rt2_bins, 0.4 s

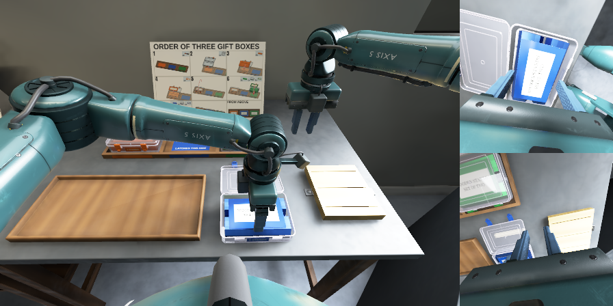R 559 -194 150, 0 0 -100, 3 -100 0, 30. L 375 -61 56, -2 -1 -100, -100 -2 2, 86. Base. Head 0 43. Camera 112 0 476, 73 0 -68, 0 -100 0

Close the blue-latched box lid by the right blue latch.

0 127 173 92 128 128 128 186 137 174 154 111 127 128 149 128 128 128 128 128
